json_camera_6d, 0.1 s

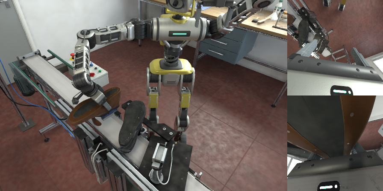R -205 41 991, 27 51 82, -72 -46 52, 79. L 277 -293 796, -1 76 65, 100 -1 2, 110. Camera 842, 1 -76 -65
{"right": {"position": [-0.205, 0.041, 0.991], "rotation": [-0.642, 0.729, -0.238, -0.717, -0.461, 0.523], "gripper": 0.079}, "left": {"position": [0.277, -0.293, 0.796], "rotation": [-0.018, -0.652, 0.758, 1.000, -0.007, 0.017], "gripper": 0.110}}

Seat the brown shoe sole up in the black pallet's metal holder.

{"right": {"position": [-0.203, -0.003, 0.950], "rotation": [-0.686, 0.697, -0.210, -0.667, -0.487, 0.564], "gripper": 0.069}, "left": {"position": [0.279, -0.294, 0.797], "rotation": [-0.018, -0.651, 0.759, 1.000, -0.006, 0.018], "gripper": 0.110}}
